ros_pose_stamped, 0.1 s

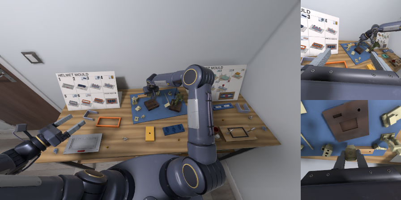R 635 -96 88, 34 6 -94, -16 99 0, 29. L 350 307 284, 75 -62 -22, -56 -78 29, 110. Base. Camera 48 -11 744, 62 -10 -78, -15 -99 0
right_pose: {position: {x: 0.6350, y: -0.0964, z: 0.0882}, orientation: {x: -0.080, y: 0.981, z: 0.015, w: 0.174}}
right_gripper: {position: 0.0288}
left_pose: {position: {x: 0.3504, y: 0.3073, z: 0.2843}, orientation: {x: 0.765, y: -0.151, z: 0.551, w: 0.297}}
left_gripper: {position: 0.1100}
base: {forward: 0.0000, left: 0.0000, turn_left: 0.000}

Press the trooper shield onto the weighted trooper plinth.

right_pose: {position: {x: 0.5836, y: -0.1206, z: 0.0926}, orientation: {x: -0.135, y: 0.976, z: 0.026, w: 0.168}}
right_gripper: {position: 0.0000}
left_pose: {position: {x: 0.3503, y: 0.3070, z: 0.2844}, orientation: {x: 0.765, y: -0.152, z: 0.551, w: 0.296}}
